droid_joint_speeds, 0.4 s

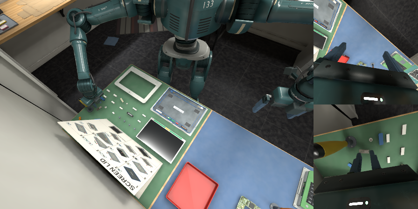R joints 81 64 -112 85 -101 66 138, 440 -458 50, -4 -17 -98, -93 37 -3, 25. L joints 125 66 -122 102 -77 88 -149, 437 368 293, 0 0 -100, 0 100 0, 110. Torso joints 461. Base. Camera 755 20 802, -45 -15 -88, -23 97 -4

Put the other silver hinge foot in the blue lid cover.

[-0.10, -0.12, 0.04, -0.23, 0.16, 0.07, 0.32, 0.77, -0.01, 0.00, 0.00, 0.00, -0.01, -0.01, 0.00, 0.00, 0.000, 0.000, 0.000, 0.000]
